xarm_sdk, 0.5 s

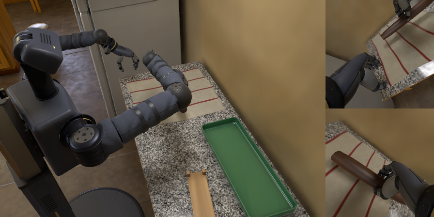R 600 -5 884, 0 0 -100, 90 -43 0, 37, tips 14 20 124, 21 71 125, 4 72 126, -12 71 122, -27 67 109. L 519 277 908, 0 0 -100, -90 44 0, 50, tips 15 -14 124, 21 -79 125, 4 -79 125, -12 -80 122, -28 -82 109. Base. Camera -79 -853 1723, 43 62 -66, 78 -63 -8
right.set_servo_cartesian([600.0, -4.8, 883.8, 179.9, -0.1, 64.2])
right.set_gripper_position(325)
right.move_thumb(14.3, 19.9, 124.1)
right.move_index(20.7, 71.4, 125.5)
right.move_middle(3.9, 71.8, 125.6)
right.move_ring(-12.4, 70.9, 121.7)
right.move_little(-27.4, 67.2, 109.5)
left.set_servo_cartesian([519.0, 277.5, 907.8, 180.0, 0.0, -116.1])
left.set_gripper_position(442)
left.move_thumb(15.1, -14.4, 124.2)
left.move_index(21.0, -79.5, 125.1)
left.move_middle(4.1, -79.2, 125.2)
left.move_ring(-12.4, -80.0, 121.6)
left.move_little(-27.6, -81.7, 109.3)
base.move(0.0, 0.0, 0.0)

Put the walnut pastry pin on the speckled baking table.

right.set_servo_cartesian([567.1, 66.2, 857.6, 179.9, 0.0, 67.0])
right.set_gripper_position(191)
right.move_thumb(15.3, 51.0, 114.1)
right.move_index(20.2, 53.6, 120.7)
right.move_middle(3.9, 63.1, 122.2)
right.move_ring(-11.8, 65.2, 120.5)
right.move_little(-27.3, 67.0, 109.4)
left.set_servo_cartesian([518.2, 278.3, 908.1, 180.1, 0.0, -116.1])
left.set_gripper_position(441)
left.move_thumb(15.2, -14.4, 123.9)
left.move_index(20.9, -79.5, 125.1)
left.move_middle(4.1, -79.0, 125.2)
left.move_ring(-12.4, -79.8, 121.6)
left.move_little(-27.3, -82.3, 109.2)
base.move(0.1, 0.0, 0.0)
